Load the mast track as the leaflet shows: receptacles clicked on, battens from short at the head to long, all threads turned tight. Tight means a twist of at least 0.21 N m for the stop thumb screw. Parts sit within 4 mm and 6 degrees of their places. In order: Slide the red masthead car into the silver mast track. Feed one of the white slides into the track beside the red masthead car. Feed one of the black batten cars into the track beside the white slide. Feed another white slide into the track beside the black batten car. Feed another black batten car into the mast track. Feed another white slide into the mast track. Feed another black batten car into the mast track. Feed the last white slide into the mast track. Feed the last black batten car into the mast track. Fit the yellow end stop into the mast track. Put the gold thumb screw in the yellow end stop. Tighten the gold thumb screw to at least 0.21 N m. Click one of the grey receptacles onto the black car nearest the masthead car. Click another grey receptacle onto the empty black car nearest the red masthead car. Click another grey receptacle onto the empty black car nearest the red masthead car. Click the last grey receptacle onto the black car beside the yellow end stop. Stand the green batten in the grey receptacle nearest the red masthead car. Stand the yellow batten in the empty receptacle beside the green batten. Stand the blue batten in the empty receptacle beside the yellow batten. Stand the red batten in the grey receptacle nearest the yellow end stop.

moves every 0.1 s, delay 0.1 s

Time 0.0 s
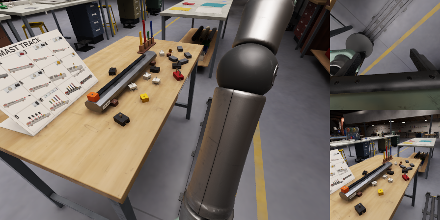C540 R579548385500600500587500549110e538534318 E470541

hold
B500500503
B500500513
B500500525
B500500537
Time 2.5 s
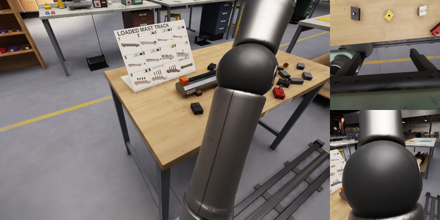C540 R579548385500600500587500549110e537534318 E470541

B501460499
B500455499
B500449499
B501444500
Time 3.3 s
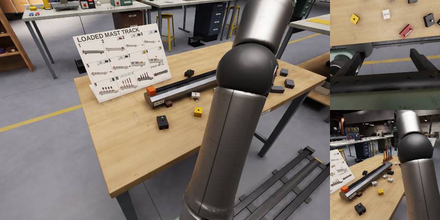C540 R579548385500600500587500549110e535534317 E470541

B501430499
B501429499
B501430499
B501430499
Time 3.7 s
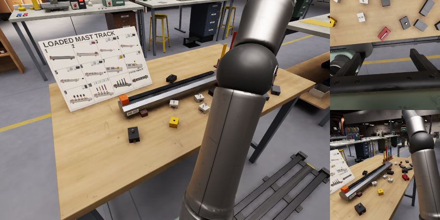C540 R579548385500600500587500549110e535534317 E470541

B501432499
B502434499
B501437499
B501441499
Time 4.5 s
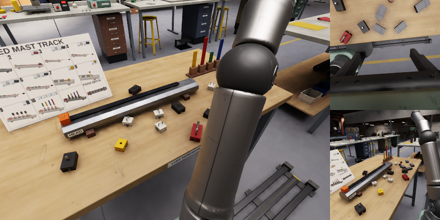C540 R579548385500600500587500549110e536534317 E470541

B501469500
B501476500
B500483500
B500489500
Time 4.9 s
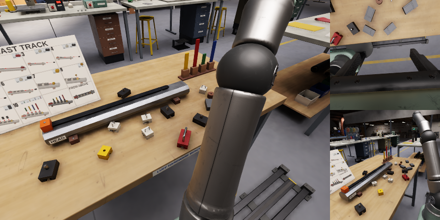C540 R579548385500600500587500549110e537534318 E470541

hold
hold
hold
hold
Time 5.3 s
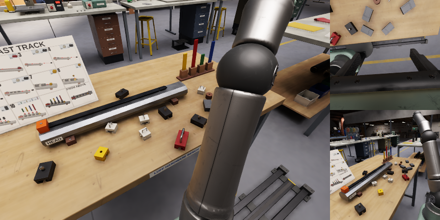C540 R579548385500600500587500549110e538534319 E470541

hold
R495499497500500500460
R489500493500500500460
R476505485500502500460
R466513478500504500480
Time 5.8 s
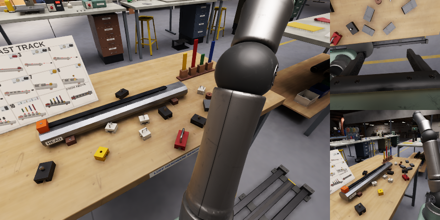C540 R577548384500600500587500549080e536532316 E470541

R460520474500507500500
R459526474500511500500
R459530474500514500500
R460531473500516500500
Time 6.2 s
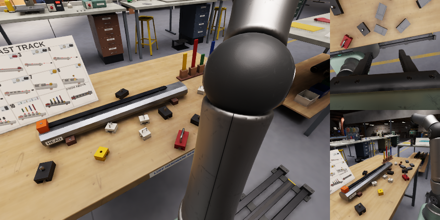C540 R558558372500600500593500537060e524522288 E470541

R460532474500518500500
R459533475500519501500
R461535475499519501500
R462536476499519501500
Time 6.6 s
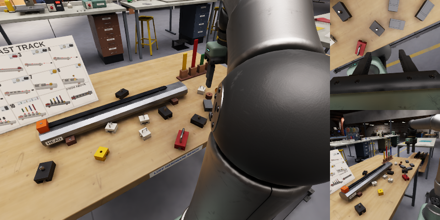C540 R543571362500600501599500514060e524521273 E470541

R463536476500519500500
R464536477500519500500
R467537479500517501500
R471537482500515501500
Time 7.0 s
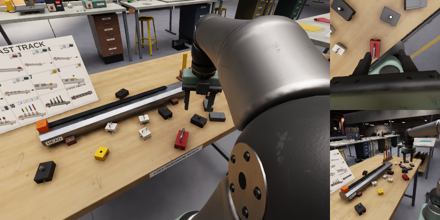C540 R526587351501600500599499484060e524522261 E470541

R480528487500510500500
R489517493500505500500
R496508497
hold
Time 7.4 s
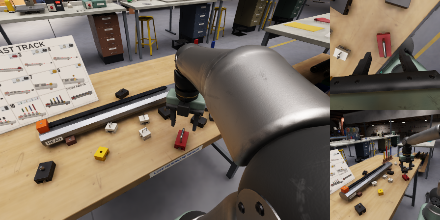C540 R517600345501600500595500469060e524522257 E470541

hold
hold
R500511500
R500524500499499500500
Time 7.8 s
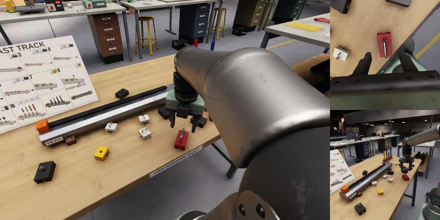C540 R517601345500600500595500469060e524522257 E470541

R500533501
R500535501500499501500
R500527500
R500515500
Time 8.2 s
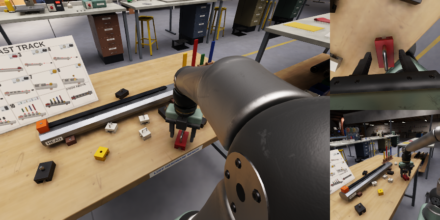C540 R517615345499600499595500470060e523522262 E470541

R500506500
hold
hold
R500500500500500500460
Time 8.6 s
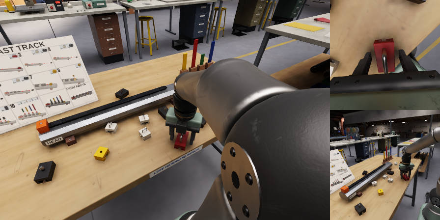C540 R517617345499600500595500470060e523521263 E470541

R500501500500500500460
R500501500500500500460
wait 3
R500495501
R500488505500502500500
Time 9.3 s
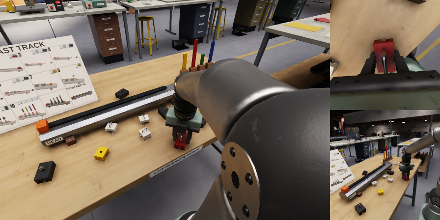C540 R517617345499600500595500470037e523521263 E470541

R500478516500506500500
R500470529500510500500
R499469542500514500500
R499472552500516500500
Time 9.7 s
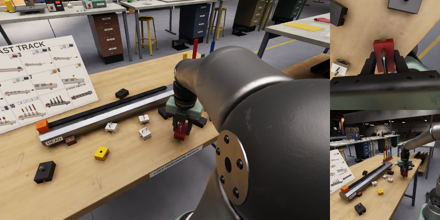C540 R517607355499600500591500459037e522521271 E470541

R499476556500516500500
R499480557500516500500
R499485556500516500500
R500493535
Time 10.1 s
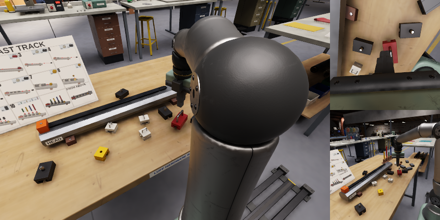C540 R516596379499600499579500438000e519523294 E470541

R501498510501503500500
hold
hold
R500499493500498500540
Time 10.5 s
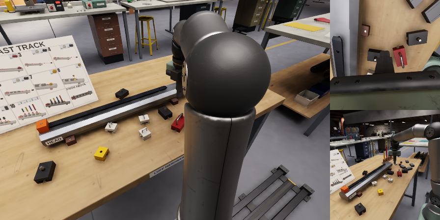C540 R516595385499600499575500434000e519524296 E470541

R500498483500495500540
R499503467501491500540
R499510457501488499529
R500512463500490499500
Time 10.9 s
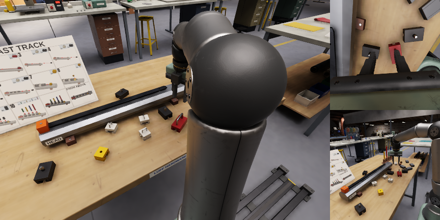C540 R516596374499600500581501441054e520521283 E470541

R499512477499494500500
R499508489
hold
R500500500500500500500
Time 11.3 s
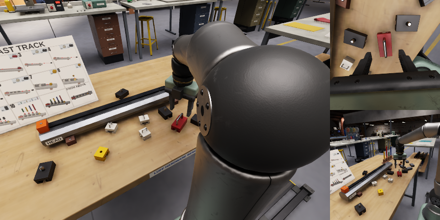C540 R516600366500600500586500448059e521521278 E470541

hold
R500501500
R500507501
R500514501
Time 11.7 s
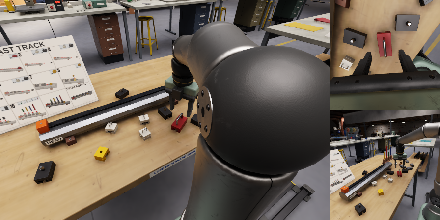C540 R516600366500600500586500448059e521521278 E470541

R501523501
R501529501500499500500
R500529501
R500524500
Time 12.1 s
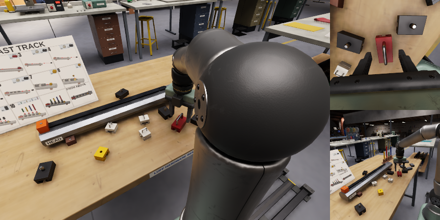C540 R516610366500600500586500449059e520521281 E470541

R500515500
R500507500
R500503500
hold
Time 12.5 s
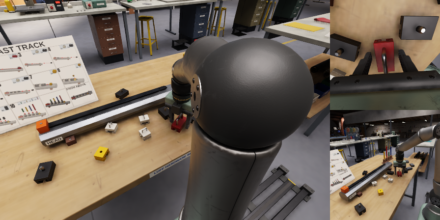C540 R516617366500600500586500449059e520522284 E470541

hold
R500500500500500500460
R500501500500500500460
R500501500500500500460
R500501500500500500462
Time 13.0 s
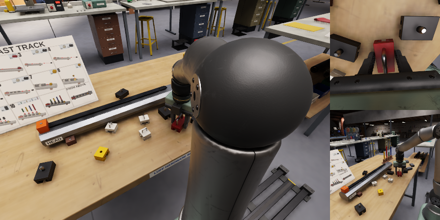C540 R516617366500600500586500449037e520522284 E470541

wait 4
R500495501
R500487503500501500500
R500473510500504500500
R500463520500507500500
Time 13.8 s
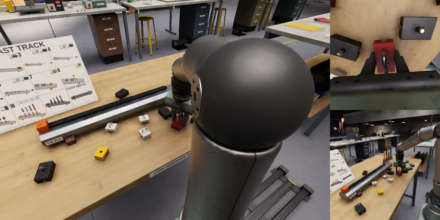C540 R516615367500600500586500448037e520521283 E470541

R499461533500510500500
R499464544500513500500
R500471550500514500500
R501478551500514500500
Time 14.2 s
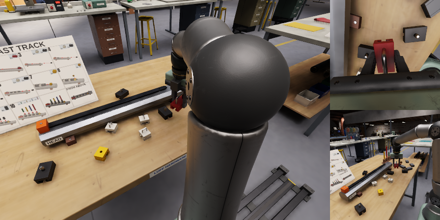C540 R516597383500600500575500434037e519524297 E470541

R500486554500514500500
R499493556501514500500
R499504552501513500500
R500512545501511500500
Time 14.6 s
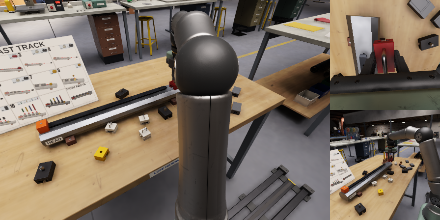C540 R516592404500600499562500421037e517530314 E470541

R501516532501508500500
R501515517501504500500
R500508507
R500503502500500500500
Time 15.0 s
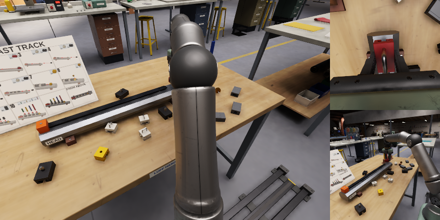C540 R516598419500600500551500414037e515539328 E470541

hold
hold
R498507497
R494514495
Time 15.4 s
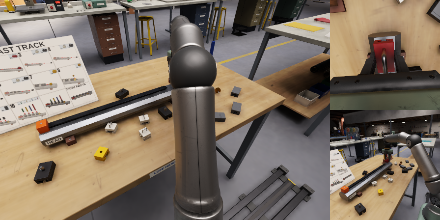C540 R516599419500600500551500414037e515539328 E470541

R490510493
R486503492
R482500489
R478500487
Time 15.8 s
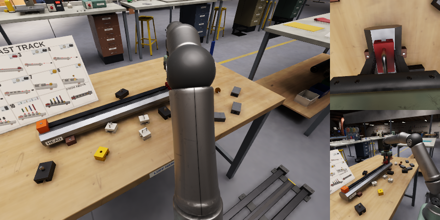C540 R511602415500600500551500414037e514537326 E470541

R469500481
R461500476
R456500473
R454500473
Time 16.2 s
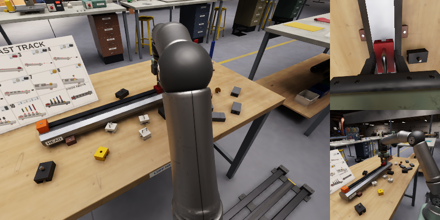C540 R496602407500600500551500414038e510533319 E470541

R454500473
R455500473
R456500473
R455500473
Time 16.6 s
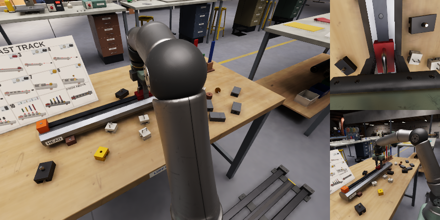C540 R476602395500600500551500414037e506530311 E470541

R454500473
R454500473
R454500473
R454500472
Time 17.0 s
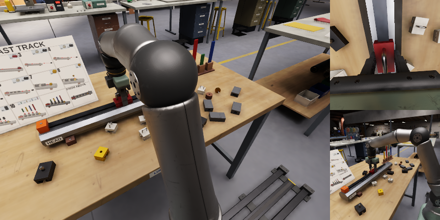C540 R456602383500600500551500414037e501529306 E470541

R454500472
R455500474
R456500474
R456500474
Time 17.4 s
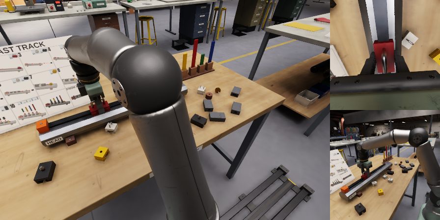C540 R434602369500600500551500414037e494530303 E470541

R455500473e485506501
R455500473
R460500476
R466500479
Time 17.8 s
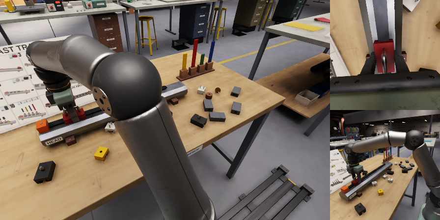C540 R416602359500600500551500414037e488532303 E470541

R478500487
R489500494
R496500498
hold
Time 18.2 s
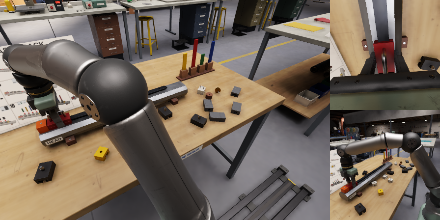C540 R408602354500600500551500414037e482534303 E470541

hold
R500500500500500500518
hold
hold
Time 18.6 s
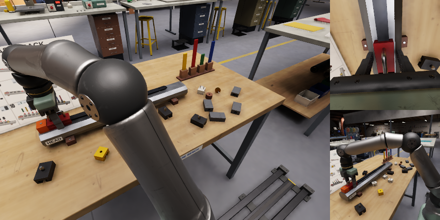C540 R408602354500600500551500414056e482534303 E470541

hold
R500499500
R500493500
R501484500500498501491
R502472499499492501500
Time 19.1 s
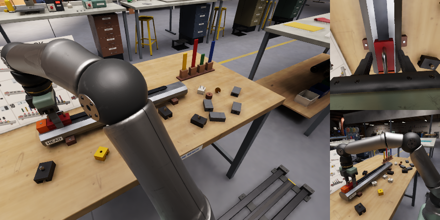C540 R408600354500600500552500414055e482534303 E470541

R503464499499485501500
R505466498498477502500
R507471497497471502500
R508479497497468502500
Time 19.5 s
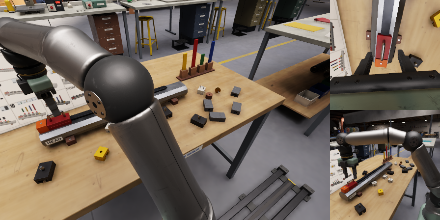C540 R410586353497600497573500432053e485533303 E470541

R509485496496467502500
R510489496496467501500
R510493497496468501500
R511495496496468501500
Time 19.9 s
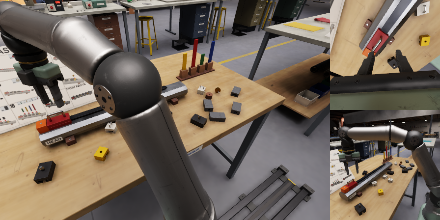C540 R414579352498599490598500481046e488533305 E470541

R512497496496467500500
R513499496496466499500
R513501497496466499500
R513501497496466498500
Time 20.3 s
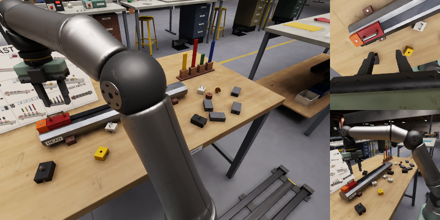C540 R419578350504599485597500526046e490533306 E470541

R514502497496467497500
R513504497497467497500
R514504498497467498500
R514505498497467497500
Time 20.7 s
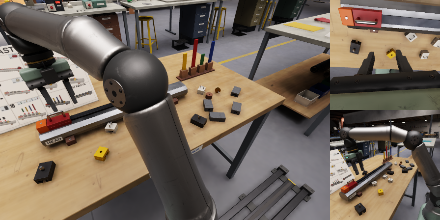C540 R425579349515598485571500570046e490533307 E470541

R514506499498467496500
R514507499499467496500
R514507500499467496500
R513507500499467496500
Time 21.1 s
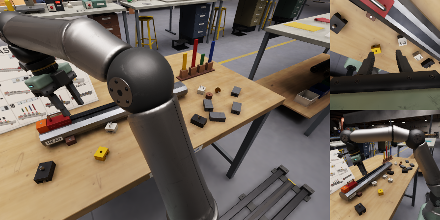C540 R432582348526596493528500596046e493531306 E470541

R513508499500466496500
R514509500500466496500
R513510500501467496500
R511510501501467496500
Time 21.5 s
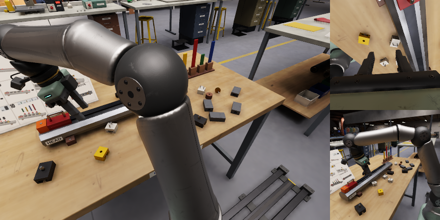C540 R438587348533594510471500596046e499527299 E470541

R511510500502467496500
R511511502502468497500
R510511501502468497500
R510512502503467497500
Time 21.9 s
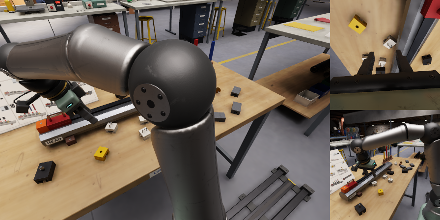C540 R442591349529592526433500574046e504525293 E470541

R509513501504467498500
R509514502504469499500
R508516503503471499500
R507514503502479499500
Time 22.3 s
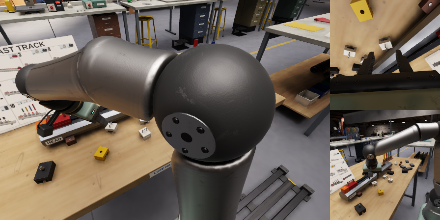C540 R446597350515589542406500534046e511522281 E470541

R505511502501488500500
R502506501500494500500
hold
R500500500
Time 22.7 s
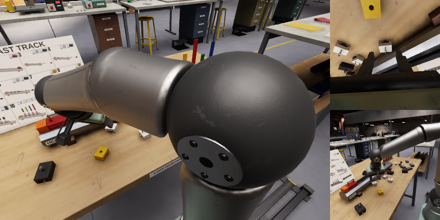C540 R448601351508589545401500517046e514521275 E470541

hold
R501501501
R501506503
R502512506500499500500
R503521510501498500500
R504527513
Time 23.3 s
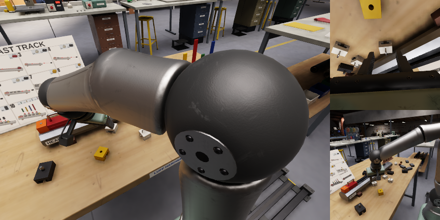C540 R449604352508589545401500517046e514521276 E470541

R503526513500499500500
R502520510
R501513507
R500508504
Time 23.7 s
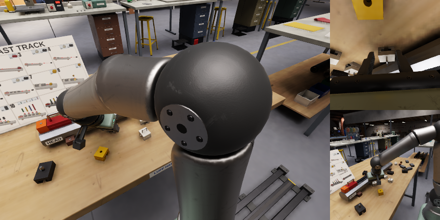C540 R450615357507589546401500515046e511522283 E470541

hold
hold
R500500500500500500460
R500500500500500500460
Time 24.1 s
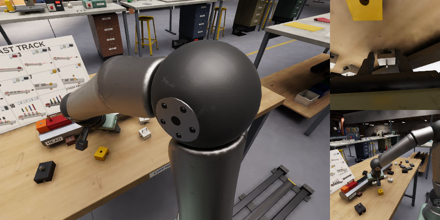C540 R450617358507589546401500515046e511522284 E470541

R500500500500500500460
R500500500500500500490
R500500500500500500490
R500500500500500500490
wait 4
R502497497
R505492492500502500500
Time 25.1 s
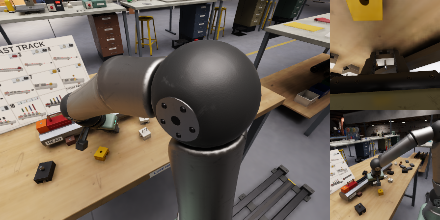C540 R450617358507589546401500515037e511522284 E470541

R512486485500508500500
R518483481500515500500
R521483484500523500500
R522485490499529500500
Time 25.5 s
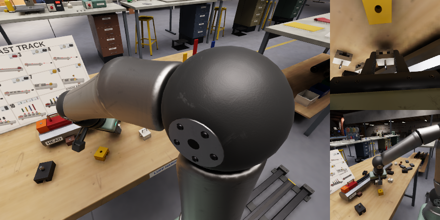C540 R455611353512588545404500527037e514521277 E470541

R523485496499531499500
R523485500500532499500
R522486504500533500500
R523486506500534500500
